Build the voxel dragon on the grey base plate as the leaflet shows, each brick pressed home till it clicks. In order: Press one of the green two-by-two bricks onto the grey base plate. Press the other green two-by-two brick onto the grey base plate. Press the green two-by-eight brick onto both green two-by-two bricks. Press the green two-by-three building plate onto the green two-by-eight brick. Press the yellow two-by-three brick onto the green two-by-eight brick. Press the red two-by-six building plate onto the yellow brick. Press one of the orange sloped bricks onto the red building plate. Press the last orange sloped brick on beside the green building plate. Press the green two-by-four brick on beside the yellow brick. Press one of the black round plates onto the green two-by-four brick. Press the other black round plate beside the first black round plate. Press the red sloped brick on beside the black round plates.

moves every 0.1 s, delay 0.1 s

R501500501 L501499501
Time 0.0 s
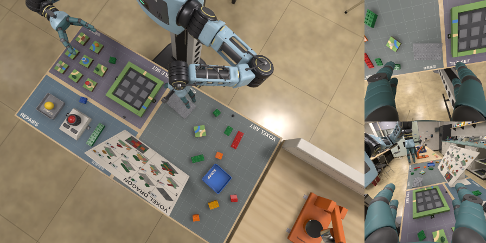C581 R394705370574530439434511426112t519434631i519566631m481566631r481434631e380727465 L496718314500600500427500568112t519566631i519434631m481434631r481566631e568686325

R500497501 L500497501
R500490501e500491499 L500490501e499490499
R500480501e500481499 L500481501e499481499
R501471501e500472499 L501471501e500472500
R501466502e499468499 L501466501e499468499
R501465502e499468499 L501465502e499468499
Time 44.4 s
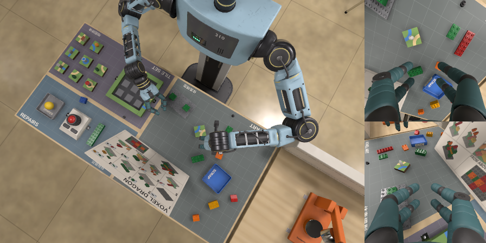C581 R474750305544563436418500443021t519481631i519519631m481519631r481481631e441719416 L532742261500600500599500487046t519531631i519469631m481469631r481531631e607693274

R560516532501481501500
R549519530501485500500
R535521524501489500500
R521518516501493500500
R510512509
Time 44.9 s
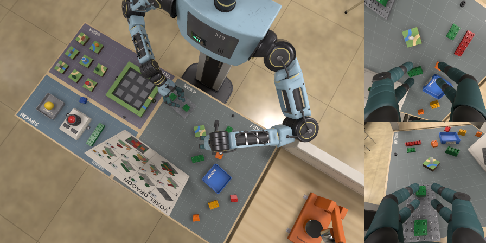C581 R495758316557564448433500426021t519481631i519519631m481519631r481481631e444720418 L532742261500600500599500487046t519531631i519469631m481469631r481531631e607693274

hold
hold
hold
hold
R494491500500502500500t500488500i500512500m500511500r500489500
R485483498500505500500t500482500i500518500m500518500r500482500
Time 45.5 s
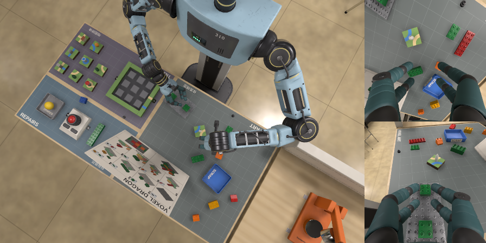C581 R497760317558564450434500425021t519481631i519519631m481519631r481481631e445720419 L532742261500600500599500487046t519531631i519469631m481469631r481531631e607693274

R469478494500511500500
R454479491500517500500
R441483488500522500500
R434488486500524500500
R431492484500525501500t500499500
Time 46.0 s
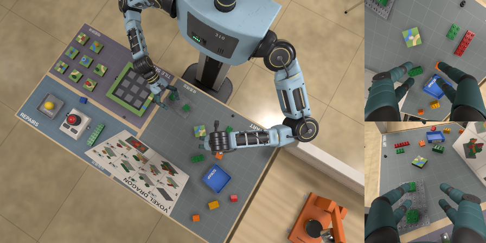C581 R481752314547565440421501438056t519464631i519536631m481536631r481463631e441716421 L532742261500600500599500487046t519531631i519469631m481469631r481531631e607693274

R430494483499526501500
R430496482499526501500
R430497481500526501500
R430498479500526501500
R431499478500526500500
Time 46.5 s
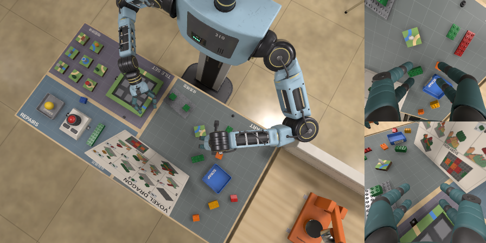C581 R453750306524565428405500468057t519463631i519536631m481537631r481463631e440714423 L532742261500600500599500487046t519531631i519469631m481469631r481531631e607693274

R431501476500526501500
R432502476500526501500
R432503474501526501500
R433504473501525501500
R434506471502525500500
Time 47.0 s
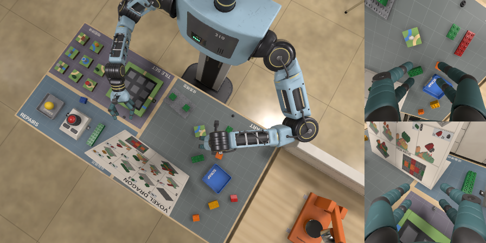C581 R425751296498565424400500503057t519463631i519536631m481537631r481463631e441719415 L532742261500600500599500487046t519531631i519469631m481469631r481531631e607693274

R435509469502524500500
R437512468502524500500
R438514466502523500500e499501443
R442517466503522500500
R446520468503520500500
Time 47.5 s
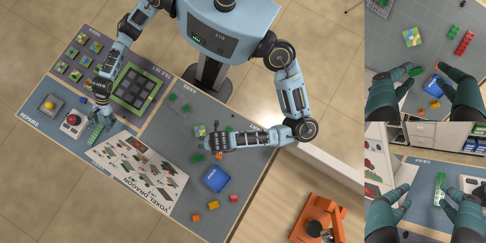C581 R398755284475567430406501534057t519463631i519536631m481537631r481463631e441723395 L532742261500600500599500487046t519531631i519469631m481469631r481531631e607693274

R457523473503516500500
R469523480502512500500
R483517488
hold
hold
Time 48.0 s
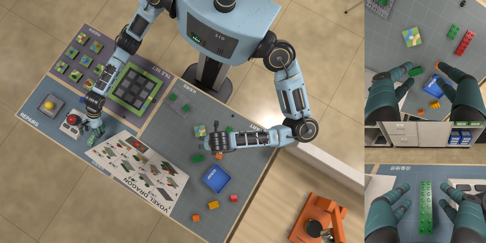C581 R383764275464570438414501551057t519463631i519536631m481537631r481463631e441720376 L532742261500600500599500487046t519531631i519469631m481469631r481531631e607693274

hold
hold
hold
R501506501t500505500i500495500m500495500r500505500
R501511501
R501516501t500505500i500495500r500505500
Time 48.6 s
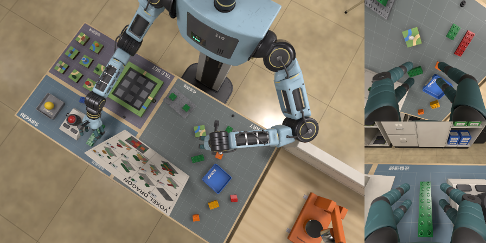C581 R383764274463570438414500551056t519464631i519536631m481536631r481463631e441720375 L532742261500600500599500487046t519531631i519469631m481469631r481531631e607693274

R501516501t500505500i500495500m500495500r500505500
R501514501t500503499i500495499m500495499r500505499
R500510501t500513497i500482496m500481495r500519496
Rt500505499i500493499m500493499r500507499
Rt500499501i500502501m500501501r500499501
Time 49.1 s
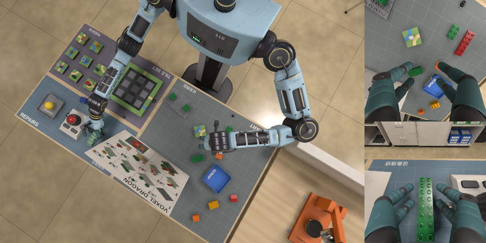C581 R383771275463570438414500551038t519472630i519527630m481527631r481473630e442720373 L532742261500600500599500487046t519531631i519469631m481469631r481531631e607693274

Rm500507502r500493502
Rt500496501m500506501r500494501
Rm500503500r500497500
R501499501i500501500m500501500r500499500
Rt500505500i500495500m500495500r500505500
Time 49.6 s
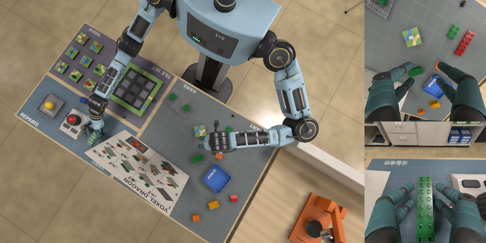C581 R382771274463570438414500551040t519472631i519528631m481529631r481471631e442720373 L532742261500600500599500487046t519531631i519469631m481469631r481531631e607693274

hold
Rt500505500i500495500m500495500r500505500
Rt500505500i500495500m500495500r500505500
Rt500505500i500495500m500495500r500505500
Rt500504499i500494499m500494499r500506499
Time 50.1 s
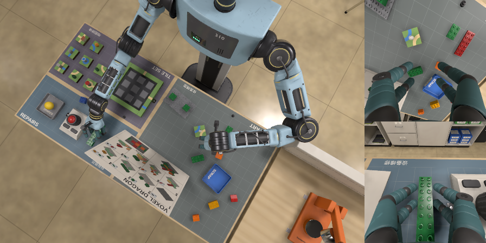C581 R383771274463570438414500551028t519478631i519522631m481523631r481477631e442720373 L532742261500600500599500487046t519531631i519469631m481469631r481531631e607693274

Rt500510496i500484494m500483494r500517494
Rt500516493i500475489m500473488r500527488
Rt500512495i500481491m500476490r500525490
Rt500493503i500510504m500498500r500502500
hold
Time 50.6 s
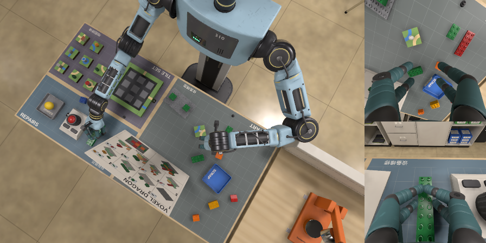C581 R383771274463570438414500551000t519491626i519504625m481521631r481479631e442720373 L532742261500600500599500487046t519531631i519469631m481469631r481531631e607693274

Rm500497500r500503500
Rr500505500
Rm500495500
R501498502m500494499r500506499
R503492505m500493499r500506499
